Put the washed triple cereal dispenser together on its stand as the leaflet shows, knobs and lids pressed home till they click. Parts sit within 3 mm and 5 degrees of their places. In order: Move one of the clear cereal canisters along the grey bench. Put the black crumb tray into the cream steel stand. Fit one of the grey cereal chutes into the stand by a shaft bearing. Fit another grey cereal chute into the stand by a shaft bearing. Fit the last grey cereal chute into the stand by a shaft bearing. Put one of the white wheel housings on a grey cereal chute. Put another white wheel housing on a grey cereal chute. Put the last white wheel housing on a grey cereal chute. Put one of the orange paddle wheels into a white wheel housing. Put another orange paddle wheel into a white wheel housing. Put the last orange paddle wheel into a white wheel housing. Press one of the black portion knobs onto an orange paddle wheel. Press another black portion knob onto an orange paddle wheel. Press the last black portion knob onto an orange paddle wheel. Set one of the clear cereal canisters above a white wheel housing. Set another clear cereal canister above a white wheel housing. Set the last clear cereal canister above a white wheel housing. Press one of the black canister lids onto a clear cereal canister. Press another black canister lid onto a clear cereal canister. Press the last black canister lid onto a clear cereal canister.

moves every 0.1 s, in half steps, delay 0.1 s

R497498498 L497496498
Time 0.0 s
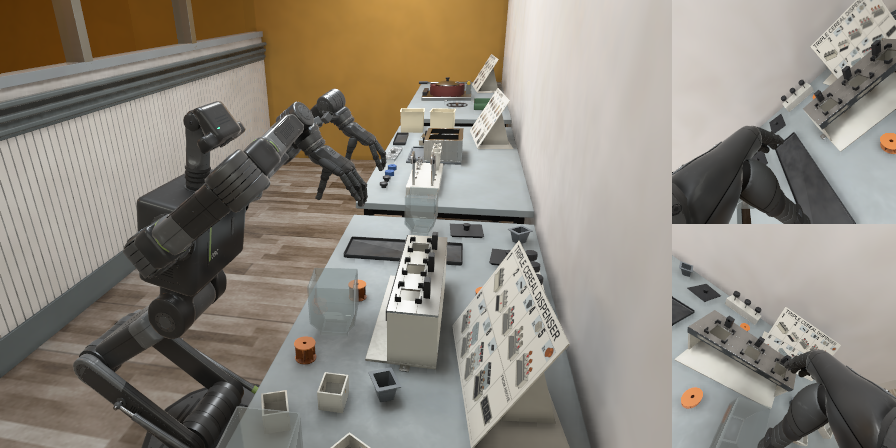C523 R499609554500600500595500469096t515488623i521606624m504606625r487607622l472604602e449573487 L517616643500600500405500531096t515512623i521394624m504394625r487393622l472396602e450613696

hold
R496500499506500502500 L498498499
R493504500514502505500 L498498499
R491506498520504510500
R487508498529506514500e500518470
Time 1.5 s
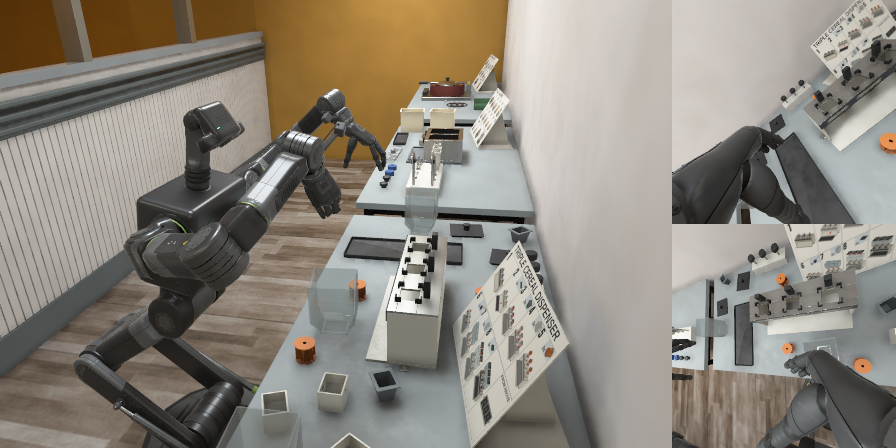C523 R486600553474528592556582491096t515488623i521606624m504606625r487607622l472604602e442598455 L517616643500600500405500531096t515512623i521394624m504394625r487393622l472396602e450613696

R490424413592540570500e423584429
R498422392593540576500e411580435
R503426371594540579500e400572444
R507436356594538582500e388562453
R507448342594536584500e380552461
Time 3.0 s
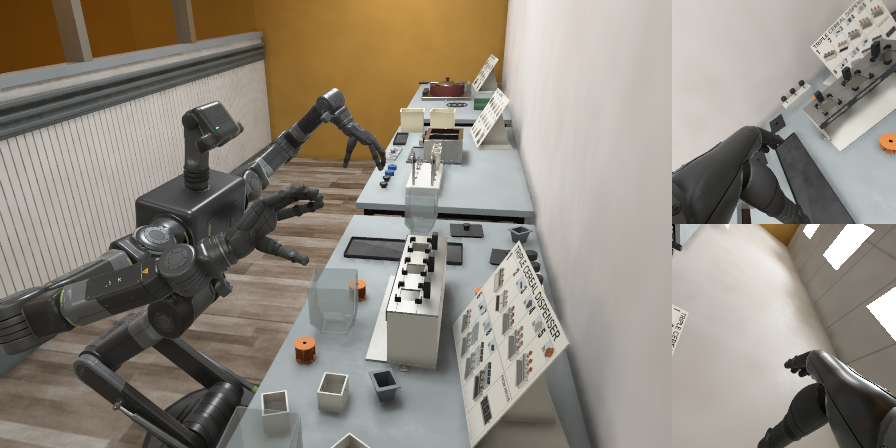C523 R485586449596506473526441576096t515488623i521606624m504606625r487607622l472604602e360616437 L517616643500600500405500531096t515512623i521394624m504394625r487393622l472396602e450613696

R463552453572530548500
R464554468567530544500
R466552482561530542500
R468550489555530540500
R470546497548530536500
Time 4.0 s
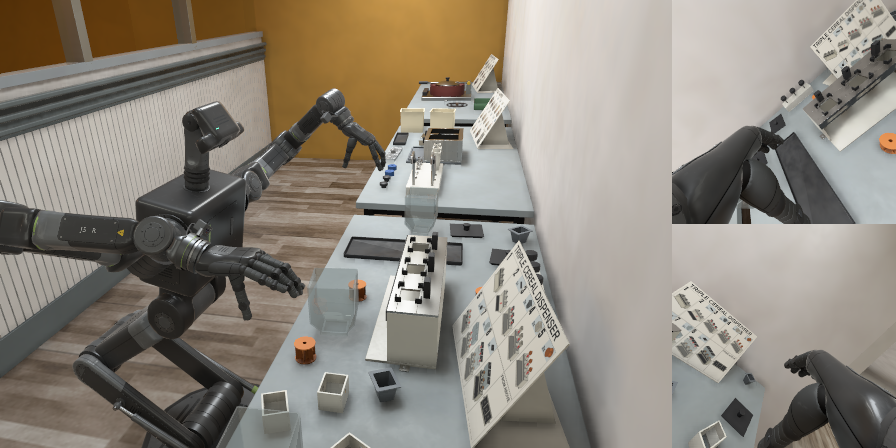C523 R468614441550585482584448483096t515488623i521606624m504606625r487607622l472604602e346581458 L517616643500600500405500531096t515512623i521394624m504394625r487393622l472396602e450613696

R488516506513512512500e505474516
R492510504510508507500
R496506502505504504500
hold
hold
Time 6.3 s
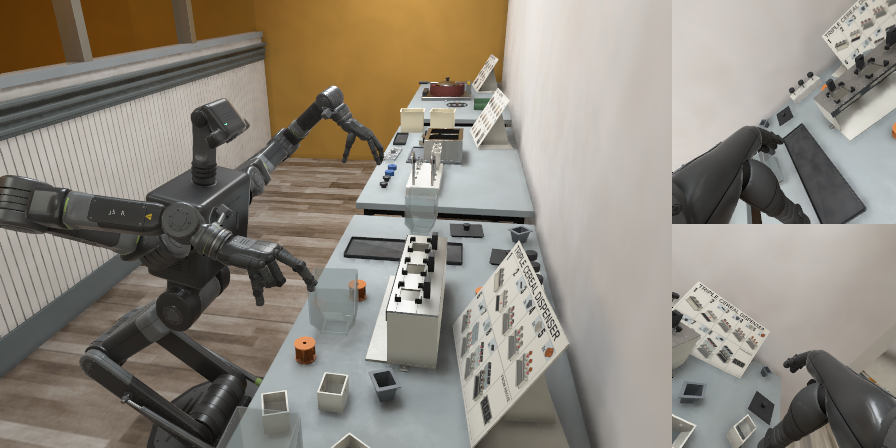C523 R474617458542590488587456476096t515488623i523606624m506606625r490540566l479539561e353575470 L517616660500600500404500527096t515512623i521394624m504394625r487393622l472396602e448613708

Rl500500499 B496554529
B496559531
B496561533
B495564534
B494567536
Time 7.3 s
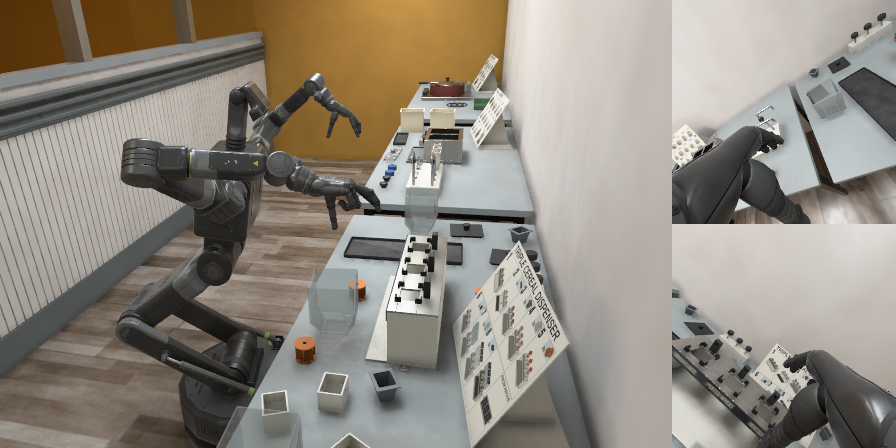C523 R509617548544590499590456498096t515488623i523606624m506606625r490540566l479539560e389575528 L501616755500600500400500502096t515512623i521394624m504394625r487393622l472396602e423613782

B497554529
B497549526
B497542522
B498534518
B498526514
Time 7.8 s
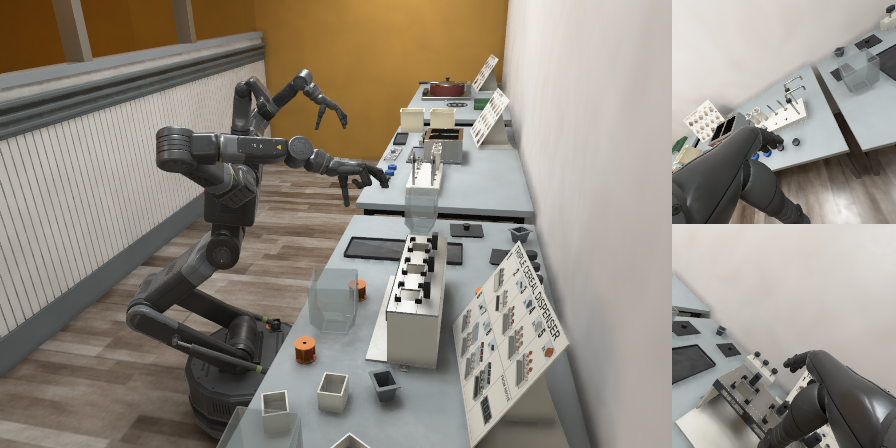C523 R516617585543590503590456507096t515488623i523606624m506606625r490540566l479539560e399575555 L488616790500600499400500493096t515512623i521394624m504394625r487393622l472396602e407613812

B499519510
B500510505
hold
hold
hold
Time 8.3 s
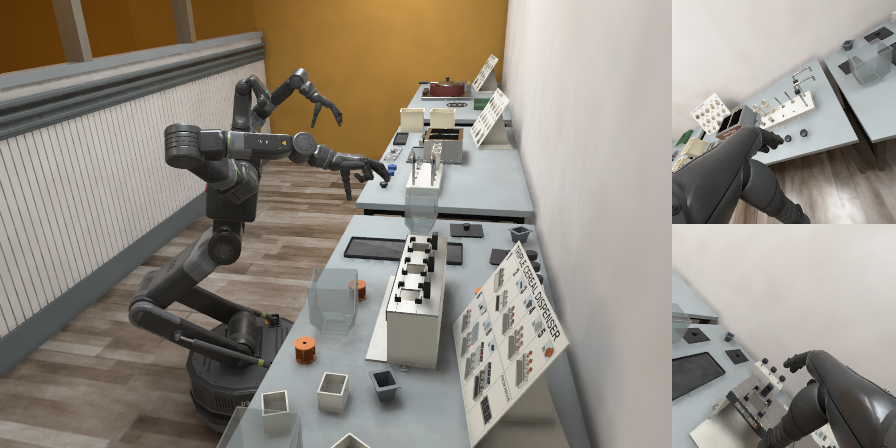C523 R518617594543590504590456509096t515488623i523606624m506606625r490540566l479539560e402575564 L485616799500600500400500490096t515512623i521394624m504394625r487393622l472396602e401612820

hold
hold
hold
hold
hold
R498504493499496502500t500503501i500494501m500497500
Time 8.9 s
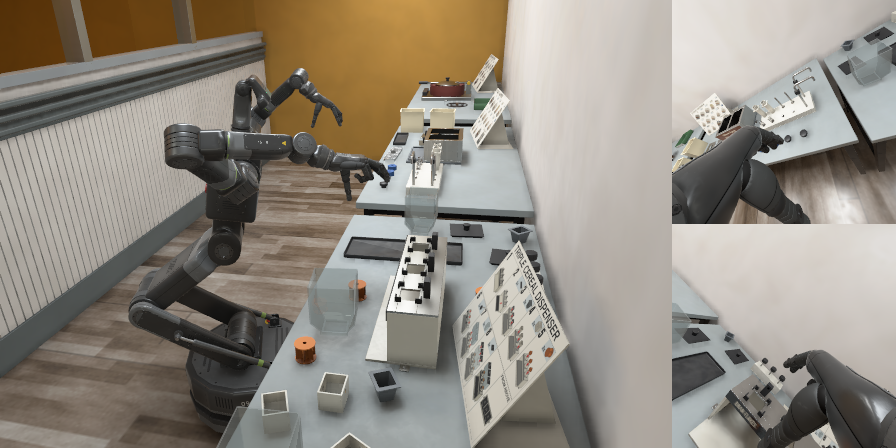C523 R518617594543590504590456509096t515488623i523606624m506606625r490540566l479539560e402575564 L485616799500600500400500490096t515512623i521394624m504394625r487393622l472396602e402613820

R494508488498490503500t500508501i500489501m500492500
R488514476495480506500t500512501i501486501m500488500
R484520468492472507500t500512500i501488500m500488500
R480526466491466508500t500511500i500489500m500488500
R478528466490464510500t500512500i500489500m500488500
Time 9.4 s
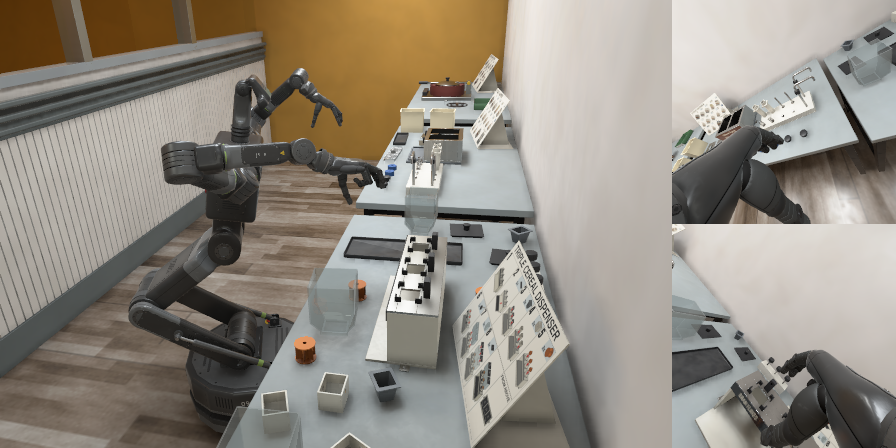C523 R515620590540592506589460521077t515500624i524590626m506594625r490540566l479539560e401587557 L485616799500600500400500490096t515512623i521394624m504394625r487393622l472396602e402613820

R478528466489462512500t500514500i500488500m500488500
R479526467489462512500t500512500i500488500m500488500
R479526467490462510500t500511500i500488500m500488500
R478528466490464510500t500509500i500494500m500488500
R479528465490464510500t500509500i500495500m500495500
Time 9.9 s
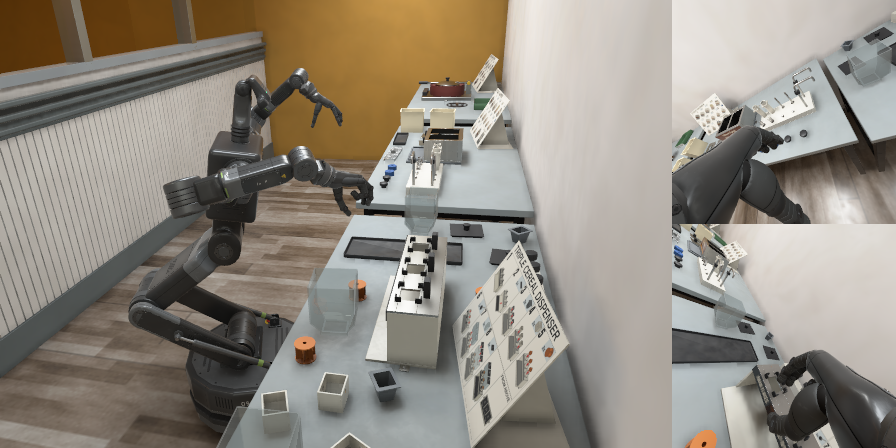C523 R509627582529595510580470552041t515518624i524572626m506575625r490540566l479539560e403604550 L485616798500600500400500490096t515512623i521394624m504394625r487393622l472396602e402613820

R479526465489462512500t500503500m500495500
R478526466490462510500t500503500
R478526466492464511500t500508498i499495498m500494498r500500499l500500499
R478526466492466511500t500502500i500499500m500499500r500501500l501500500
R479526467490464510500i500501500r500500501
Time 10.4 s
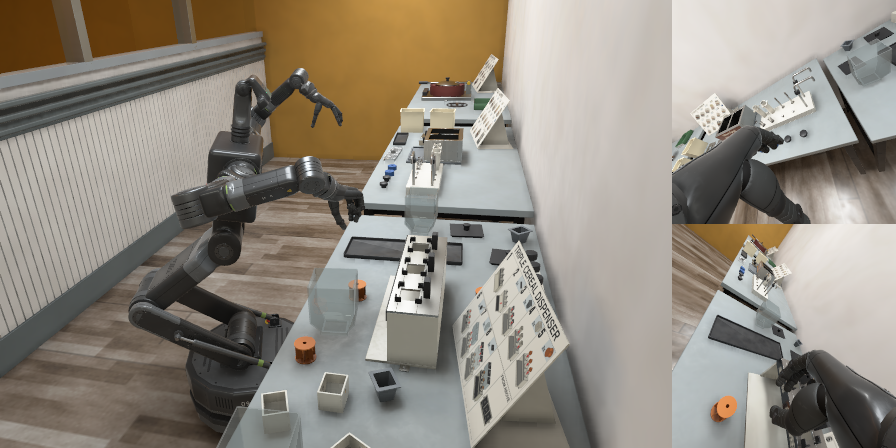C523 R503634573518598510561481577024t515527624i524566625m506566625r490540566l478539559e408609548 L485616798500600500400500490096t515512623i521394624m504394625r487393622l472396602e402613820

R479528467490464510500r500500501
R478528466489464512500
R478528466489464512500
R478530466490464510500
R480546470490466510500
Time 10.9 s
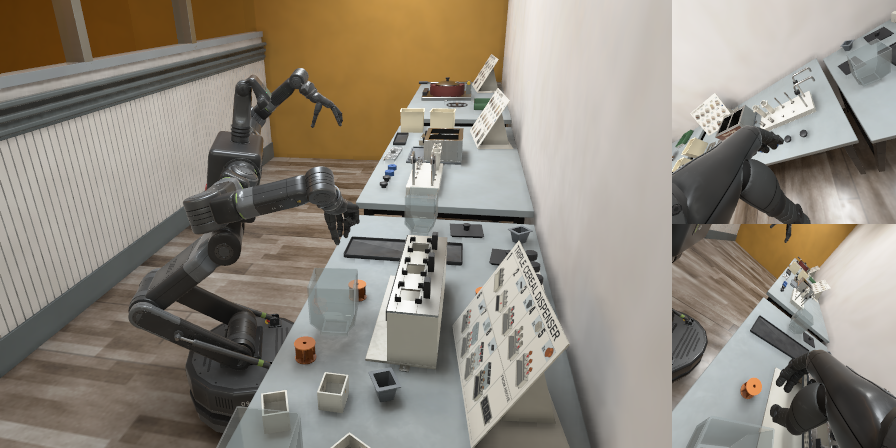C523 R497642564507600505535493594024t515527624i524567625m506566625r490540566l479539560e415613547 L485616798500600500400500490096t515512623i521394624m504394625r487393622l472396602e402613820

R482558474491470508500
R489554484495482506500
R493542492498492503500
R498522499
hold
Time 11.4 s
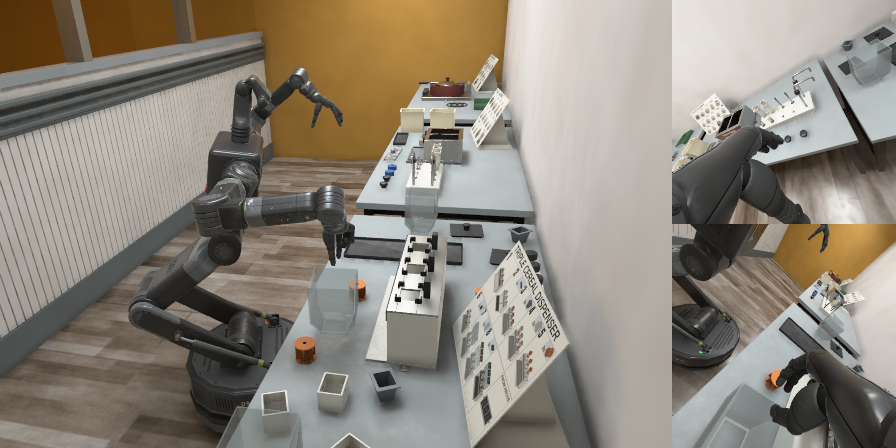C523 R493654558500600501515499599025t515527624i524567625m506566625r490540566l479539560e419614546 L485616798500600500400500490096t515512623i521394624m504394625r487393622l472396602e402613820

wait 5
R502496501
hold
hold
hold
R503510502500498500500
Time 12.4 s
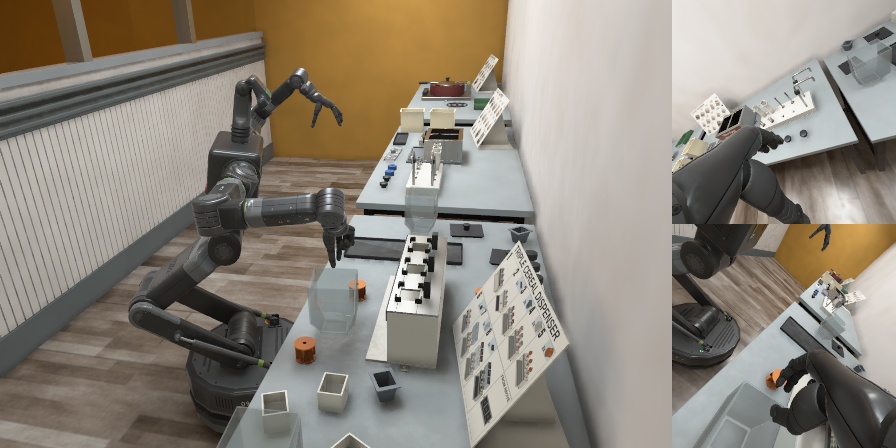C523 R493655558500600500515500599025t515527624i524567625m506566625r490540566l479539560e419614547 L485616798500600500400500490096t515512623i521394624m504394625r487393622l472396602e402613820

R506522502
R506536502
R504540501
R502538501
R499530502
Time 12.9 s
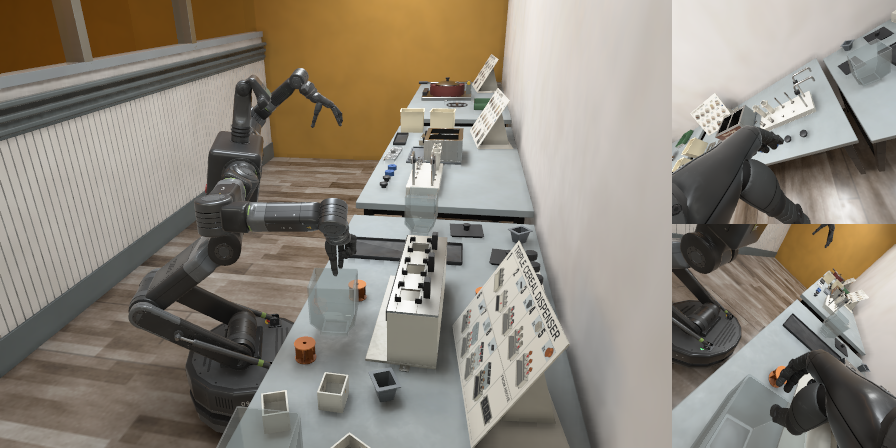C523 R494662558500600500514500599025t515527624i524567625m506566625r490540566l479539560e420614546 L485616798500600500400500490096t515512623i521394624m504394625r487393622l472396602e402613820

R499516502
R500504500
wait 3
Rt500506500i500496500m500495500
hold
Ri500496500m500495500
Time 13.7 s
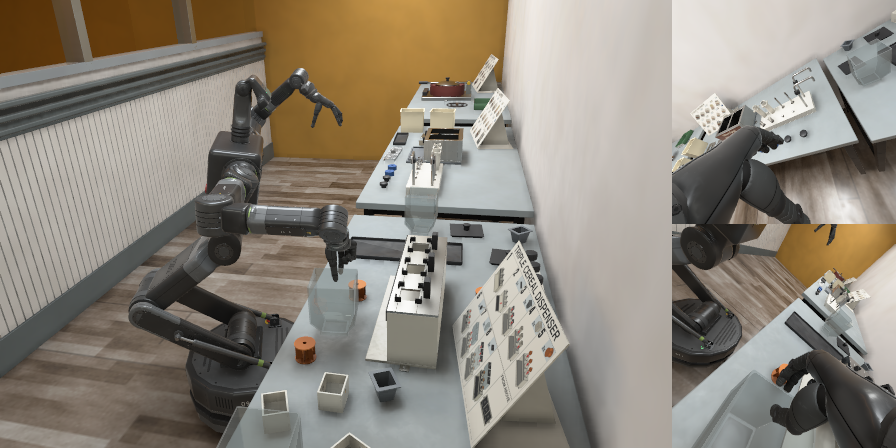C523 R494665558500600500514500599023t515528624i524566625m506565625r490540566l479539560e420614546 L485616798500600500400500490096t515512623i521394624m504394625r487393622l472396602e402613820

Rt500505500i500495500m500495500
Rt500504500m500495500
Rt500504500i500495500m500495500
Rt500505500i500495500m500495500
Rt500505500i500495500m500495500
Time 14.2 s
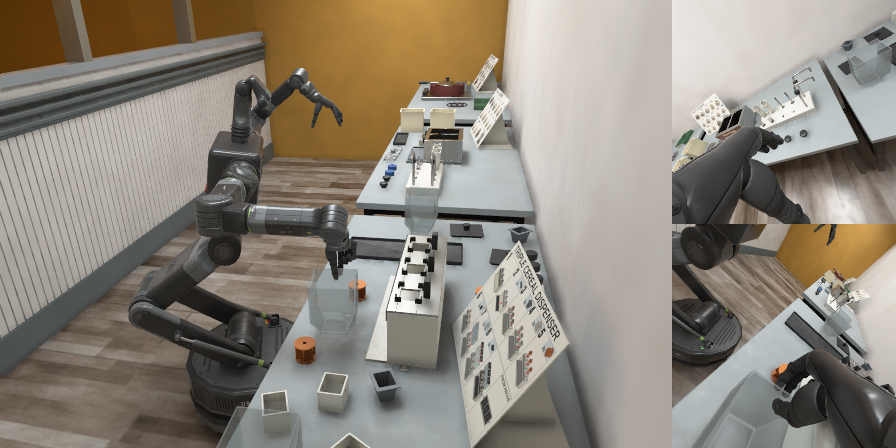C523 R494665558500600500514500599007t515536625i524559625m506557626r490540566l479539560e420614546 L485616798500600500400500490096t515512623i521394624m504394625r487393622l472396602e402613820

Rt500505500i500495500m500499500
Rt500502500i500495500m500500499
Rt502520492i498492496m499490494r500500498l500500499
Rt505537480i496483491m499481489r500500497l500500497
Rt508547466i494477486m498475484r500500497
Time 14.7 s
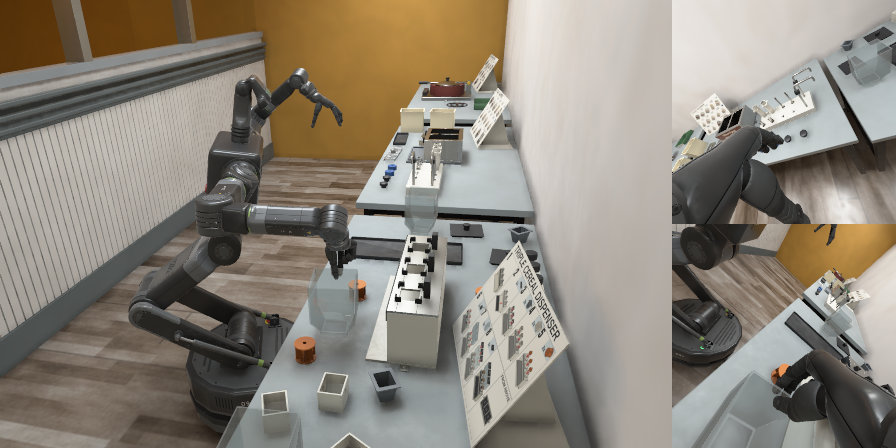C523 R494665558500600500514500599000t515540625i524554626m506554625r490540566l479539560e420614546 L485616798500600500400500490096t515512623i521394624m504394625r487393622l472396602e402613820

Rt507546467r500500497l501500497
Ri491478488r500500497l501501497
Ri493476487r500500497
Rt508545468r500500497l500500498
Rr500501497l500500498
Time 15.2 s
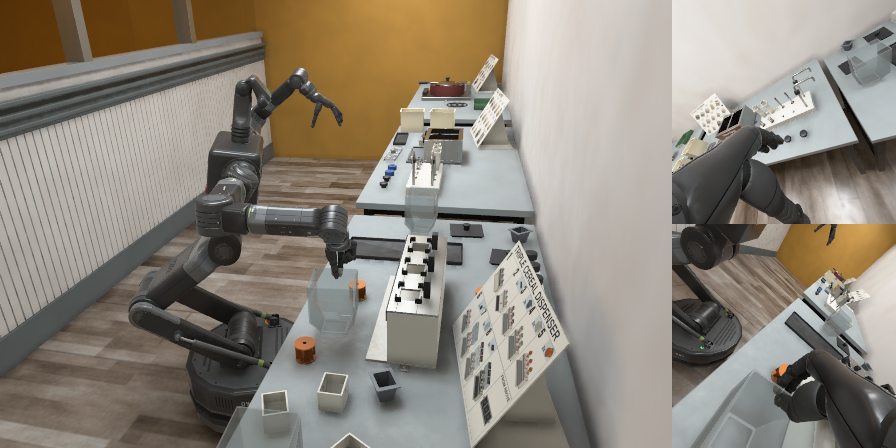C523 R494665558500600500514500599000t515542624i523554625m506553625r490540561l479540555e420614546 L485616798500600500400500490096t515512623i521394624m504394625r487393622l472396602e402613820

hold
R499496502
R499486502i494475486m498476485r500501498l500501499
R499472502
R502448504
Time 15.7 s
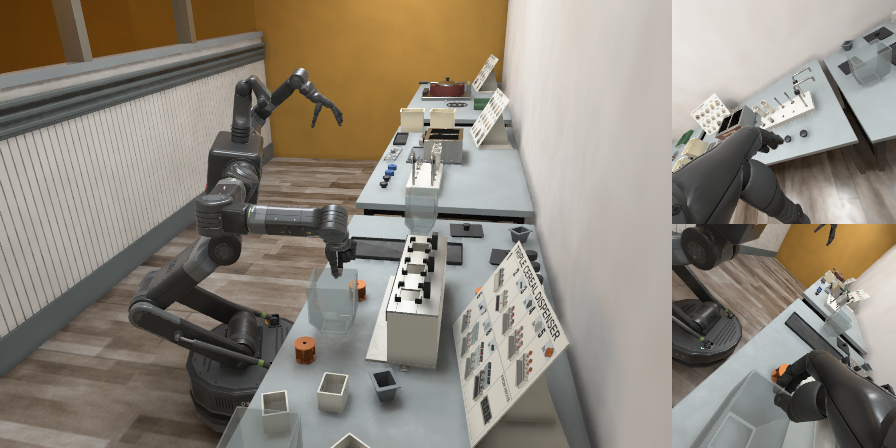C523 R494664558500600500514500599000t515542624i524554625m506553625r490541557l479540552e420614546 L485616798500600500400500490096t515512623i521394624m504394625r487393622l472396602e402613820

R503428512497502500500r499501499l500501499
R512422541497512500500
R519428571498522503500
R526444596498528503500
R531460607498530503500
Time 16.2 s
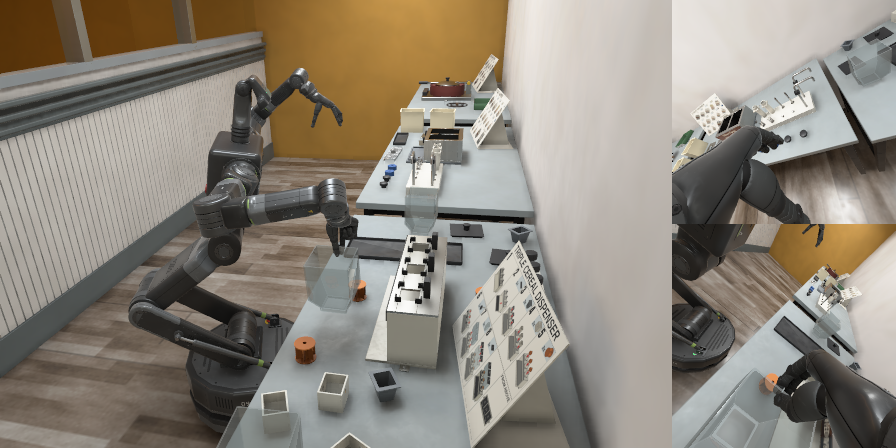C523 R496649566499600499521501598000t516542624i523554625m506552625r490542556l478542551e420615546 L485616798500600500400500490096t515512623i521394624m504394625r487393622l472396602e402613820

R530470611499532502500
R531472613499534502500
R531474610499534502500t507546468m498478486r500501500
R531478613499534502500
R531484613499534502500
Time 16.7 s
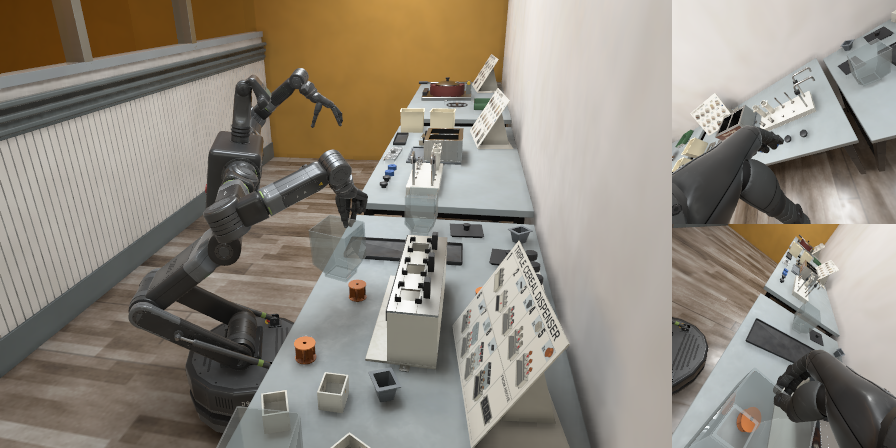C523 R504642593497600498547503588000t516542624i523554625m506552625r490542556l478542551e429619547 L485616798500600500400500490096t515512623i521394624m504394625r487393622l472396602e402613820

R532488615499534504500
R531490613499534504500e609538533
R531492613499534502500e610526543
R531494613499536502500e611518555
R530496614498536503500e615510570
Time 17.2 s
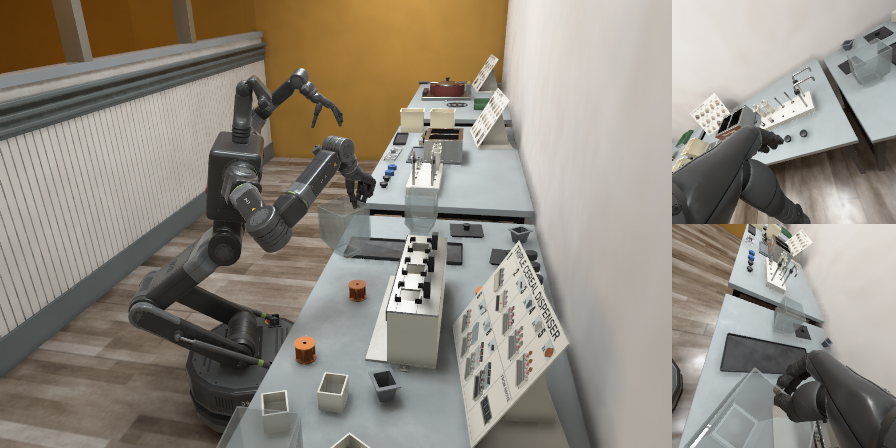C523 R512639625494600498573505568000t516542624i523554625m506552625r490543556l478542551e460629557 L485616798500600500400500490096t515512623i521394624m504394625r487393622l472396602e402613820

R529498613498534503500e611502579
R530498614498534503500
R530498611498534503500
R530498611499534502500
R528498610499534502500e575476605
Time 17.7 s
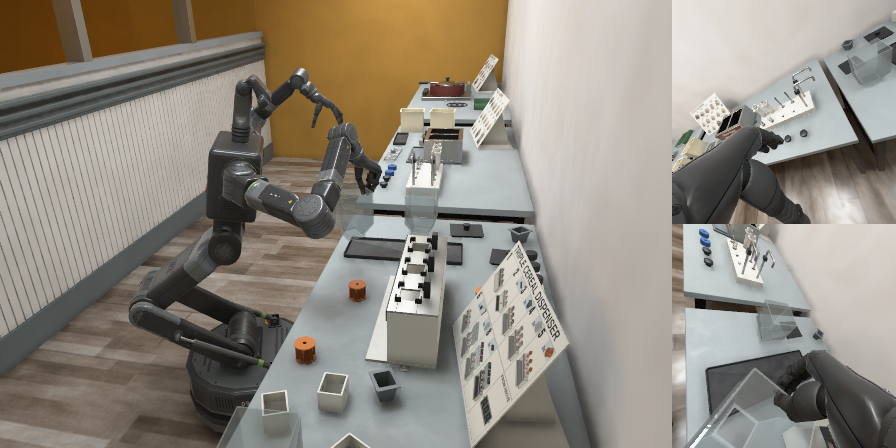C523 R519639651491600498588509546000t516542624i523554625m506552625r490543556l478542551e482629576 L485616799500600500400500490096t515512623i521394624m504394625r487393622l472396602e402613820

R527500612499534502500e563458603
R528502610499534502500e553452604
R529506609499534502500e542448605
R529510609499534504500e534458612
R529510609500534503500e525466618
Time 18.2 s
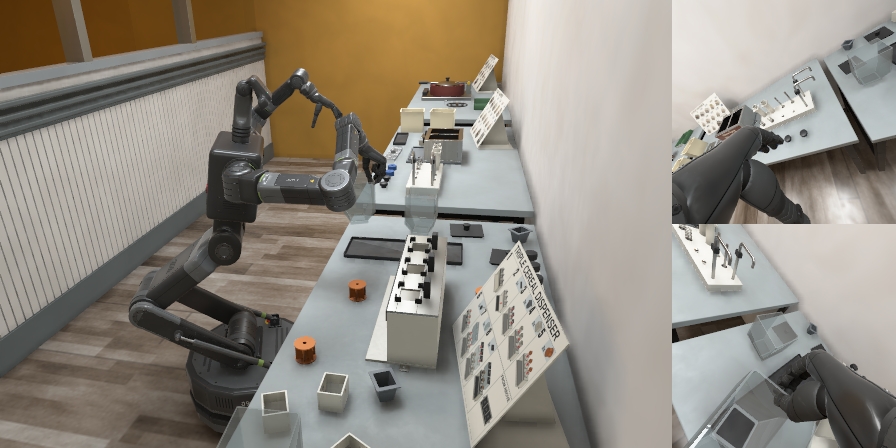C523 R527641680489599500598511518000t516542624i523554625m506552625r490543556l478542551e498619602 L485616799500600500400500490096t515512623i521394624m504394625r487393622l472396602e402613820

R529518609500534503500e515460621
R529518609499532502500t506546468m498479487e504448620
R529520606499532502500e495460625
R528526600500532503500e486476627
R522538578500526503500e484496600
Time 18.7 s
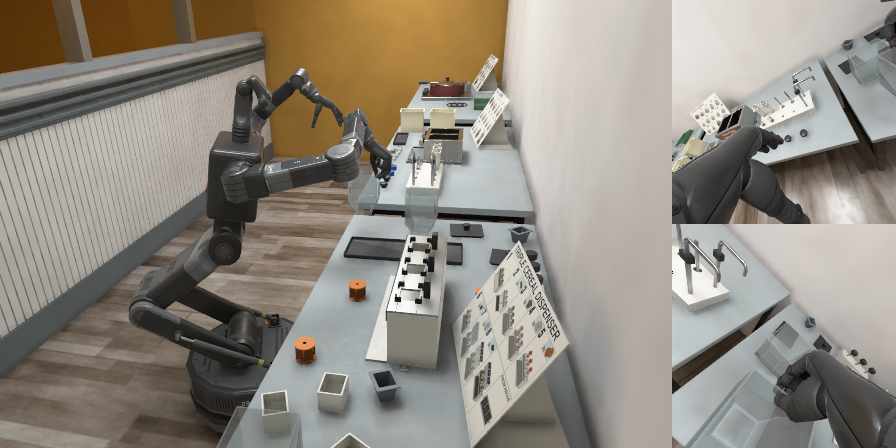C523 R534645708487599501599513489000t516542624i523554625m506552625r490543556l478542551e500609633 L485616799500600500400500490096t515512623i521394624m504394625r487393622l472396602e402613820

R513552549502516501500e491512570
R506548522502508501500
R502534504
hold
R497502498
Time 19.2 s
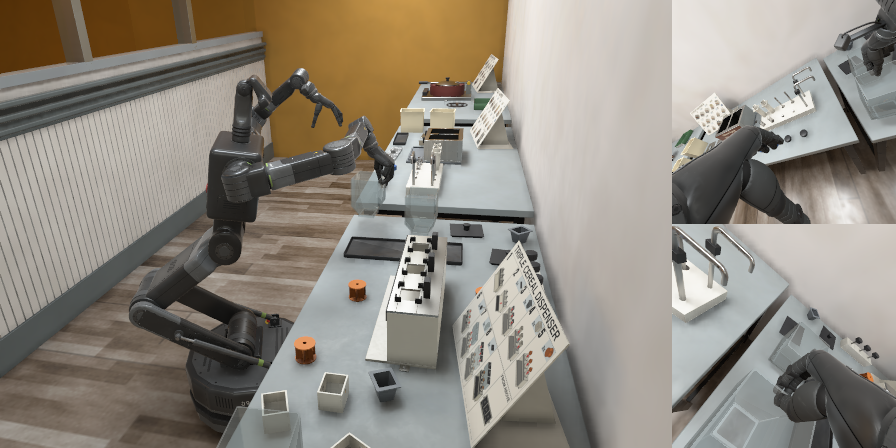C523 R538656721486599503596514475000t516542624i523554625m506552625r490543556l478542551e498611649 L485616799500600500400500490096t515512623i521394624m504394625r487393622l472396602e401612820

hold
hold
hold
hold
hold
hold
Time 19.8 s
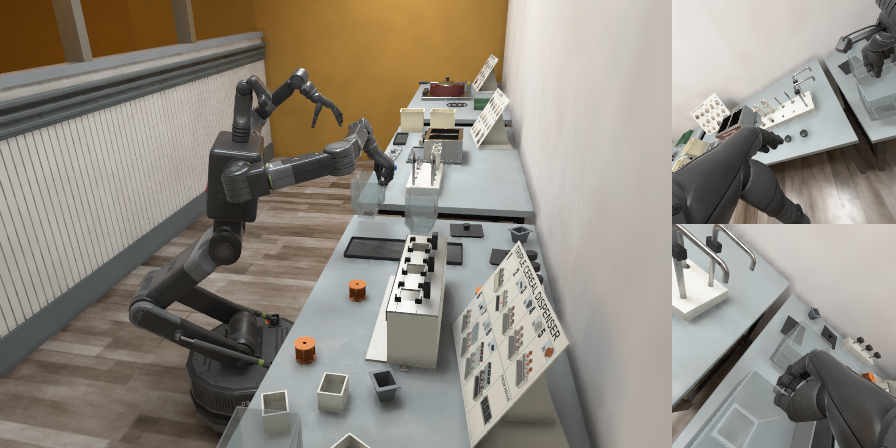C523 R538657721487599503596514476000t516542624i523554625m506552625r490543556l478542551e498611648 L485616799500600500400500490096t515512623i521394624m504394625r487393622l472396602e401613820

R496496495
hold
hold
hold
R497496498502498501500
R497498498503494500500
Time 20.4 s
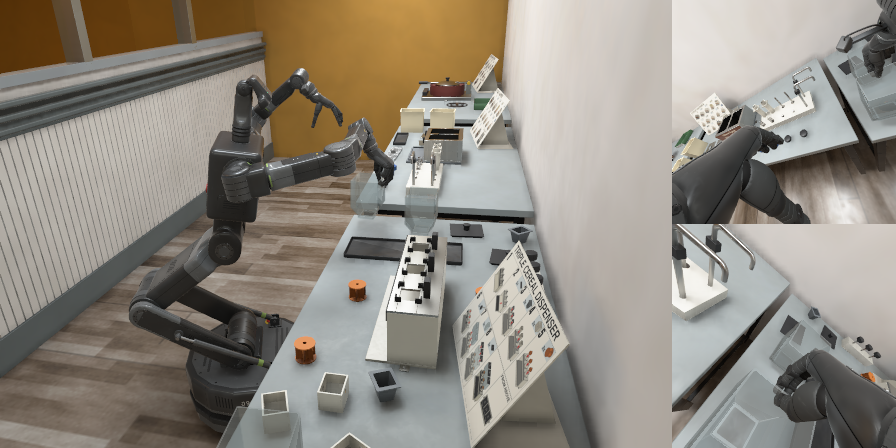C523 R538657720487599503596514476000t516542624i523554625m506552625r490543556l478542551e498611648 L485616799500600500400500490096t515512623i521394624m504394625r487393622l472396602e402613820

R497500498501490498500
R497500498501488496500
R496500499502490497500
R496500499501492498500
R498502499t505546468m498479488
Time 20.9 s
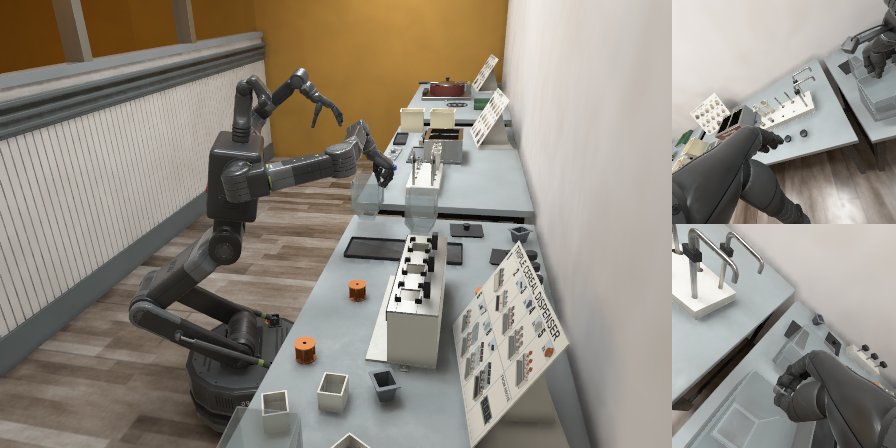C523 R537658721489599503598512484000t516542624i523554625m506552625r490543556l478542551e499612645 L485616799500600500400500490096t515512623i521394624m504394625r487393622l472396602e402613820

R498506499
R498514499502500501500
R497518498
R498520496
R498520496
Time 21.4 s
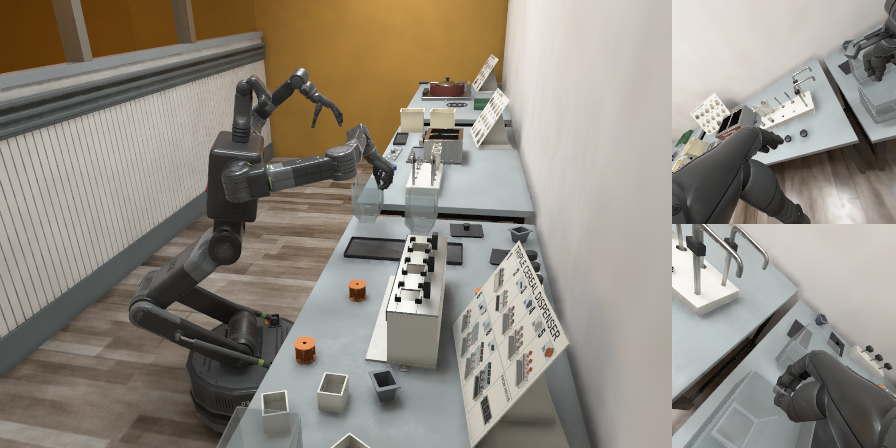C523 R537662721489599503598512485000t515542624i523554625m506553625r490543556l478542551e499614645 L485616799500600500400500490096t515512623i521394624m504394625r487393622l472396602e402613820

R498516499
R498510499
hold
hold
hold
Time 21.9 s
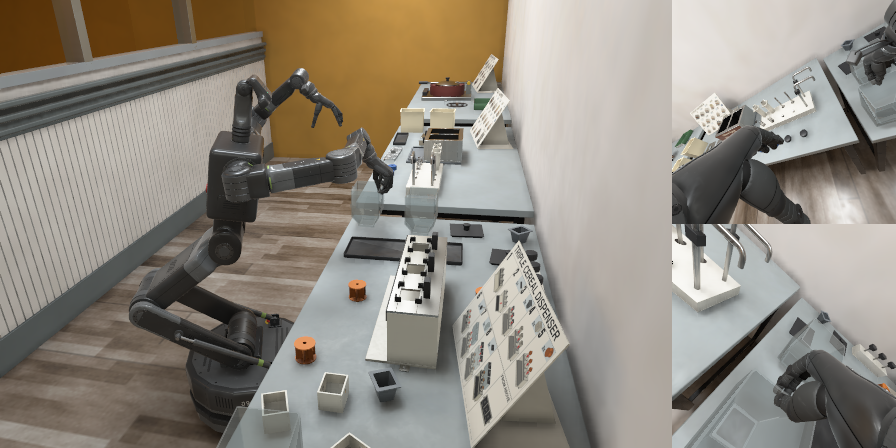C523 R537665721489599503598512485000t515542624i523554625m506553625r490543556l478542551e500616645 L485616799500600500400500490096t515512623i521394624m504394625r487393622l472396602e402613820

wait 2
R500500497500500500500t501526488i497486494m499489495
Rt500499500i500499500m500499500
R497498498i500501500m500501500
Rt500499499i500502500m500502500
Rt500500499i500503500m500503500
Rt500499499i500503500m500503500
Rt499492500i500508500m500508500r500499502l500499501
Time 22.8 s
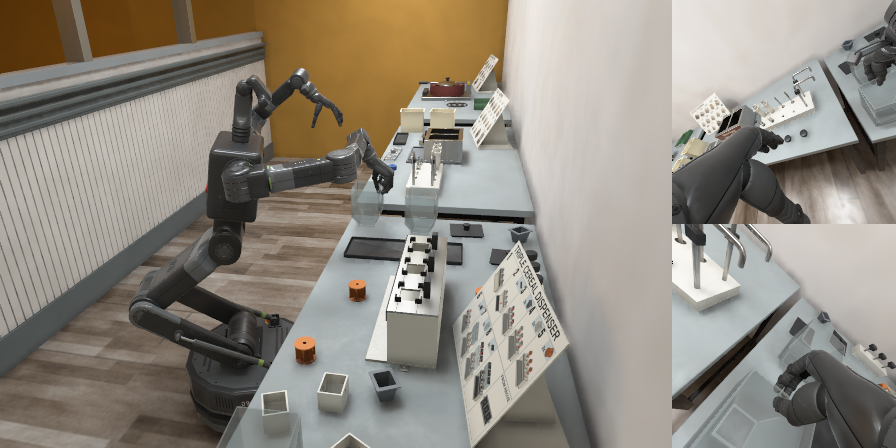C523 R537666721488599503598512485003t516538624i523557625m506555625r490543556l478542551e500616645 L485616799500600500400500490096t515512623i521394624m504394625r487393622l472396602e402612820

Rt499488500i500510500m500510500r500498506l501498505
Rt500491500i500507500r500499505l500499504
Rt500496500r500499503l500499503
Rr500500502l500500502
Rr500500502
Rr500500502l501500502
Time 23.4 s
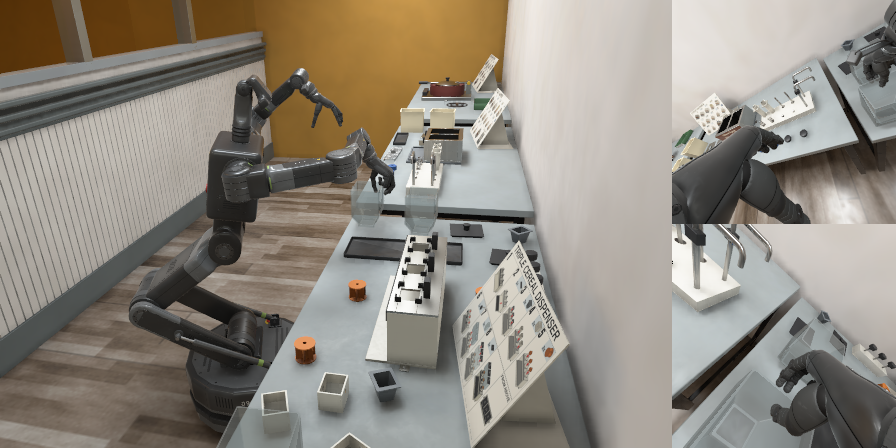C523 R537666721488599503598512485023t515528624i523566625m506566625r490541563l478540557e500616645 L485616799500600500400500490096t515512623i521394624m504394625r487393622l472396602e402612820

Rr500500502
Rr500500502l500500502
hold
Rr500499501l500500501
R498496499r500499501
R498482499
R498462496e497474500
R496434482
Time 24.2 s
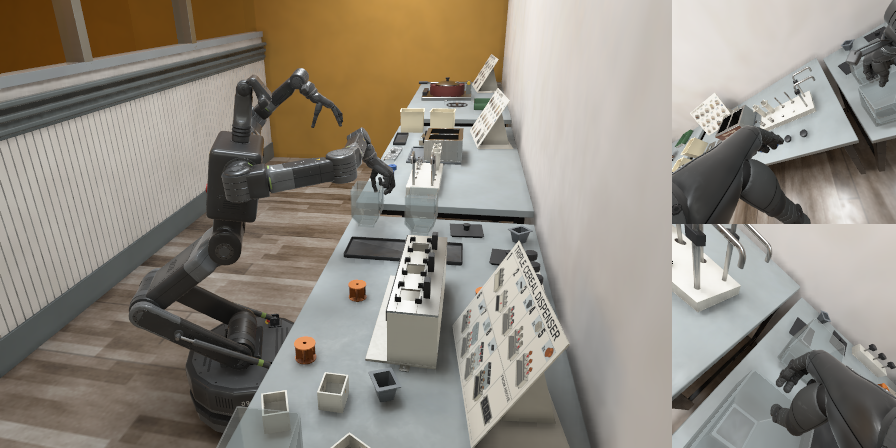C523 R537665721488599503598512485023t515528624i523566625m506566625r490540566l478539559e500616645 L485616799500600500400500490096t515512623i521394624m504394625r487393622l472396602e402613820

R492420460
R487436426
R481464397
R479484383e500492388
R481486381e491490387
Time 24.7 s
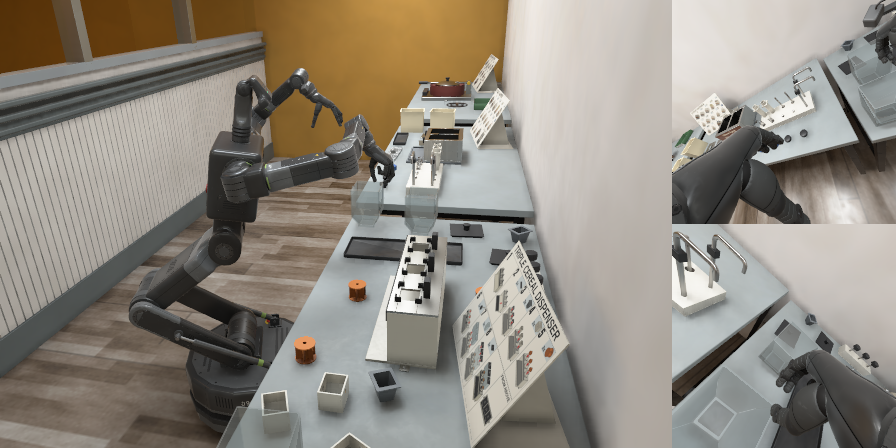C523 R535650708489599503598511485023t515528624i523566625m506566625r490540566l478539559e500609632 L485616799500600500400500490096t515512623i521394624m504394625r487393622l472396602e402612820

R479486380
R479488380
R479488380
R479488380
R479486383e454502397
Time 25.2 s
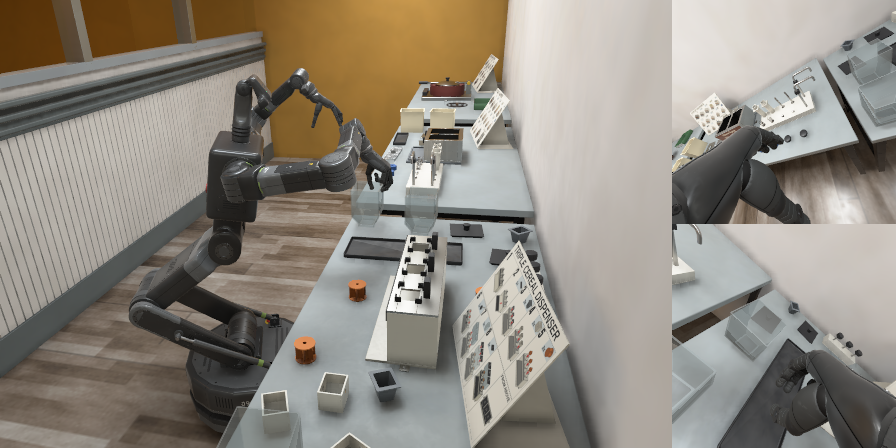C523 R530647675489599504598511485023t515528624i523566625m506566625r490540566l478539559e494609597 L485616799500600500400500490096t515512623i521394624m504394625r487393622l472396602e402613820

R481486381e446504398
R481486381e438508399
R479486380e430510403
R479488380e424508411
R479488383
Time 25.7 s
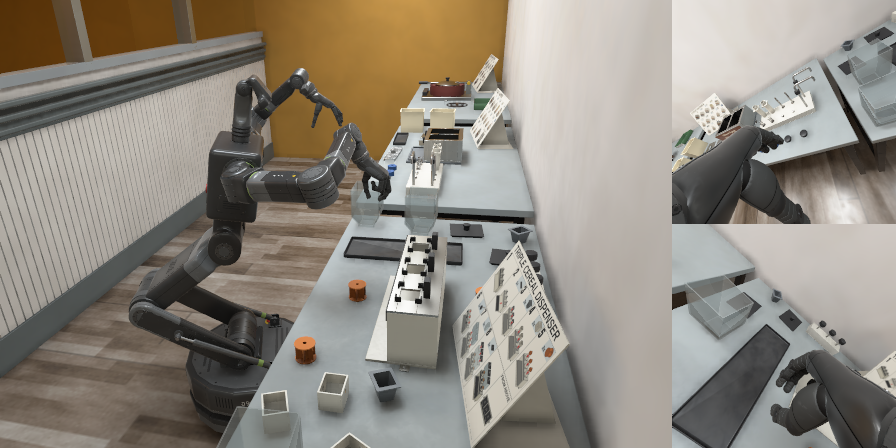C523 R526644648489599504598511485023t515528624i523566625m506566625r490540566l478539559e482610576 L485616799500600500400500490096t515512623i521394624m504394625r487393622l472396602e402613820

R481486381
R479486380
R479486383
R479488383
R481486384
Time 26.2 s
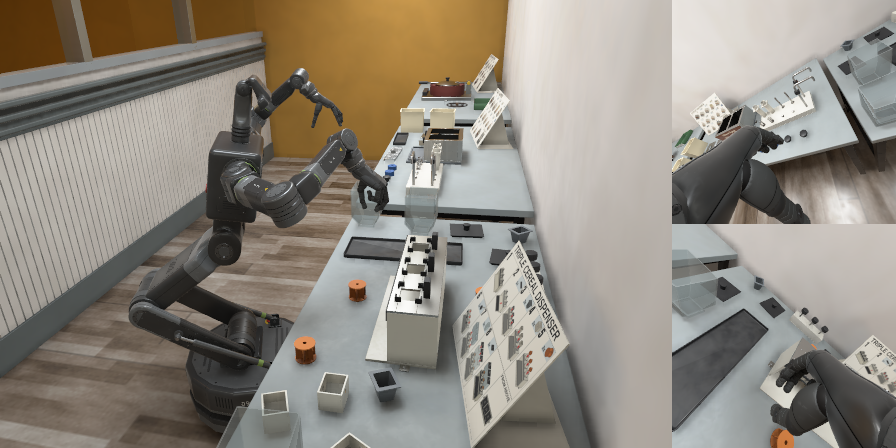C523 R521642618489599503598512485023t515528624i523566625m506566625r490540566l478539559e460615557 L485616799500600500400500490096t515512623i521394624m504394625r487393622l472396602e402613820

R481488391
R486490415
R491494441
R496496472
hold
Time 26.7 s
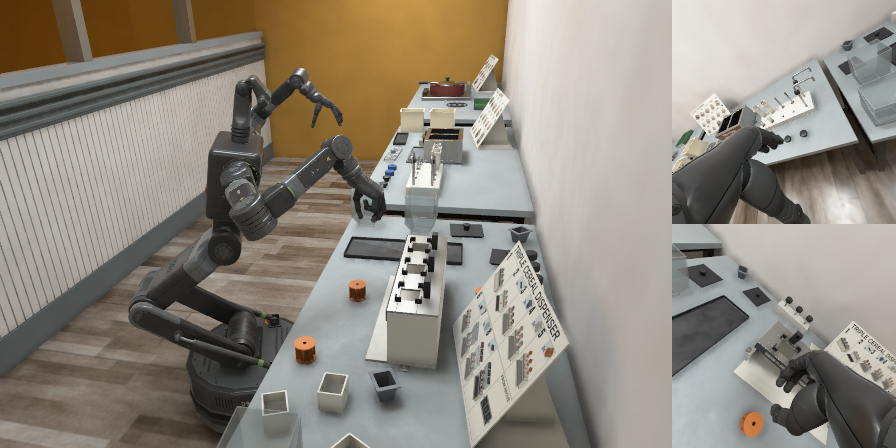C523 R518639594489599504598512485023t515528624i523566625m506566625r490540566l478539559e443618550 L485616798500600500400500490096t515512623i521394624m504394625r487393622l472396602e402613820

hold
hold
hold
hold
R500500503
hold
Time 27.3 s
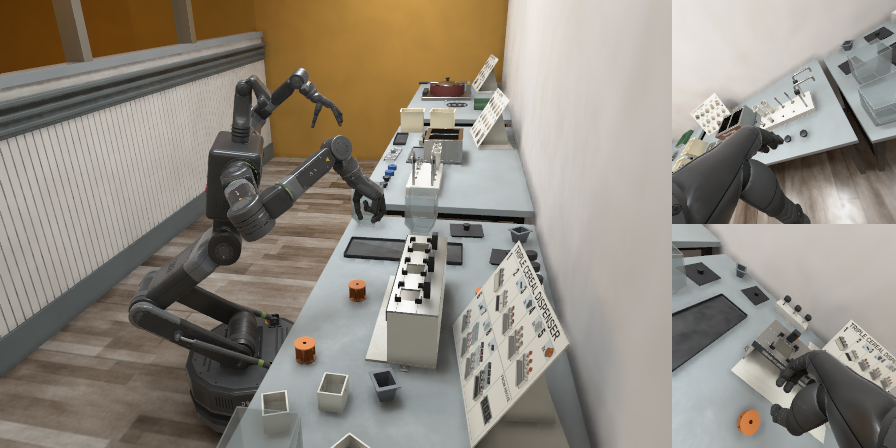C523 R518639593489599503598512485023t515528624i523566625m506566625r490540566l478539559e442618549 L485616798500600500400500490096t515512623i521394624m504394625r487393622l472396602e402613820

R500500503
hold
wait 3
Li501500500r500508501l500501501
Li502500500m501500500r500538496l502520507
Lm502500500r502563471l505552498
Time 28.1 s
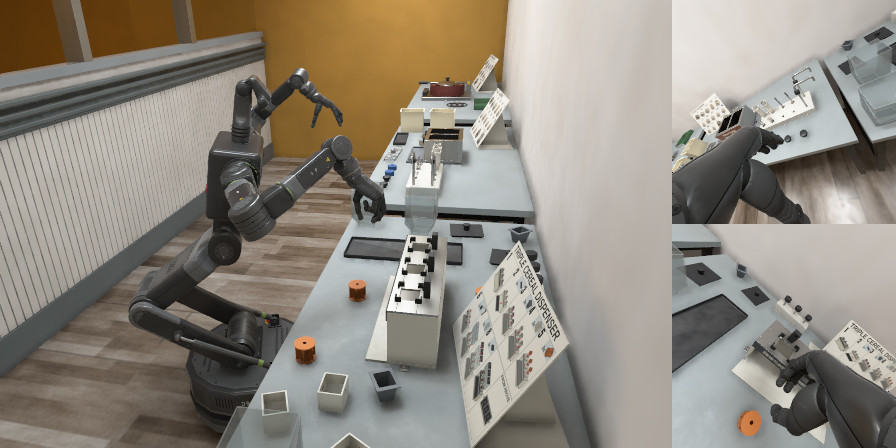C523 R518639594489599503598512485023t515528624i523566625m506566625r490540566l478539559e442618549 L485616799500600500400500490096t515512623i522395624m504394625r487399622l472397603e402613820

Li502500500r502553450l507562471
Lr502525452l505540452
Lr501504474l502513464
Ll500500483
Lr500500498
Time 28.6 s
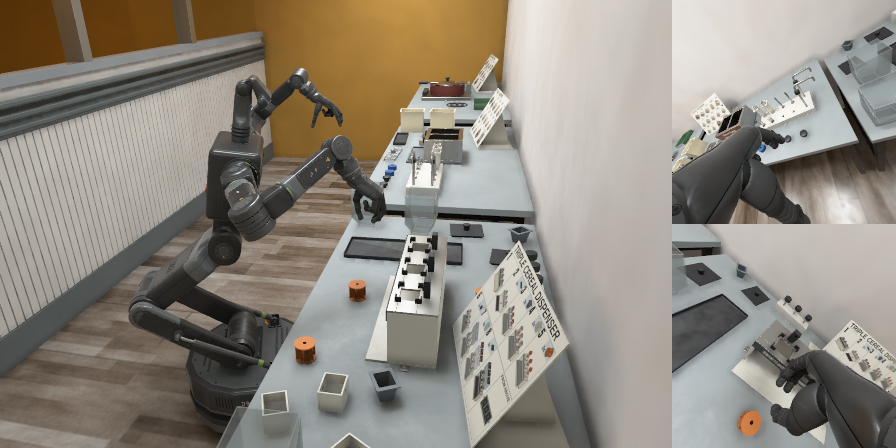C523 R518639594489599503598512485023t515528624i523566625m506566625r490540566l478539559e442618549 L485616798500600500400500490096t515512623i524395624m506394625r490460568l478462564e402613820

Lr500500498l500499497 B500497498
B498489492
B496477483
B493465475
Ll501500500 B491454467
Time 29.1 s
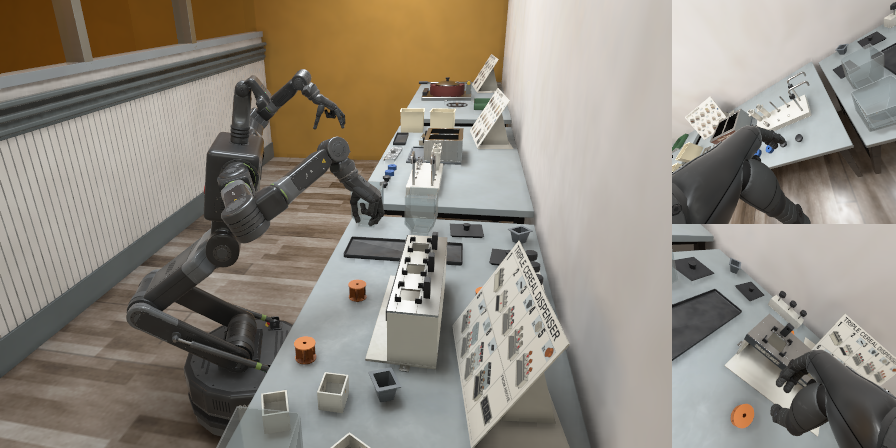C523 R513639580489599503597512480023t515528624i523566625m506566625r490540566l478539559e435618538 L489617787500600499400500495096t515512623i524395624m506394625r490460566l478461560e407612811

B490447462
B488440457
B487438455
B487436453
B487438455
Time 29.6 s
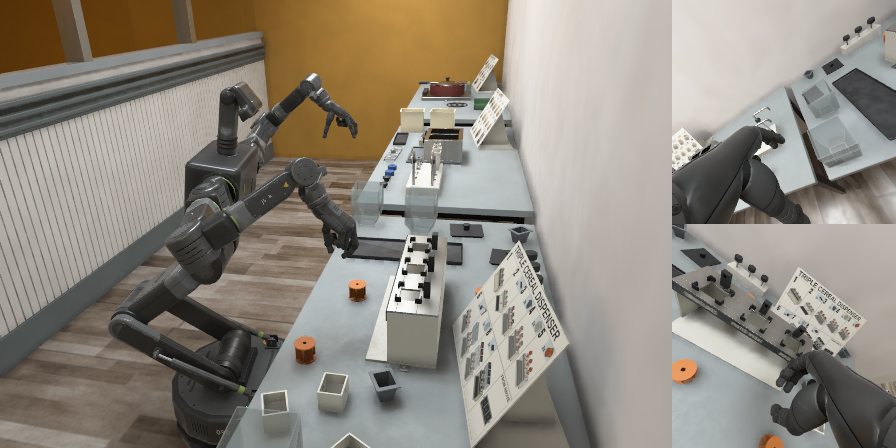C523 R491639530489599505593512465023t515528624i523566625m506566625r490540566l478539559e408618502 L500616738500600500401500511096t515512623i524395624m506394625r490460566l479461560e423613776

R498498499 B488443458
B489448462
B492457468
B494467476
B496478484
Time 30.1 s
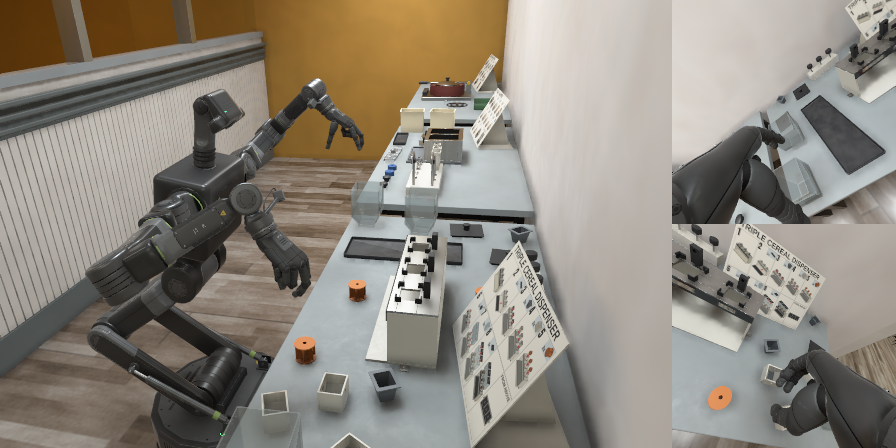C523 R466640493491599507588512453023t515528624i523566625m506566625r490540566l478539559e381618477 L503616697500600500403500524096t515512623i524395624m506394625r490460566l479461560e432613746

B499490493
hold
hold
hold
hold
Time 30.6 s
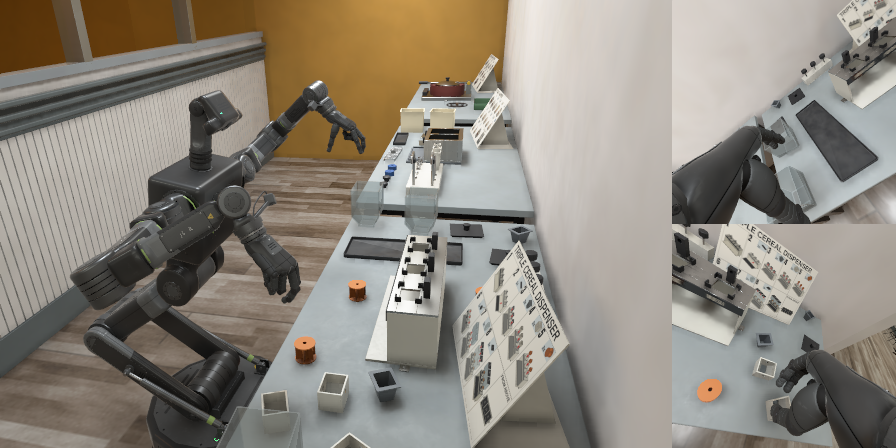C523 R464639491490599507587512452023t515528624i523566625m506566625r490540566l478539559e378618474 L504616694500600500403500525096t515512623i524395624m506394625r490460566l479461560e433613743

hold
hold
hold
hold
B500497500
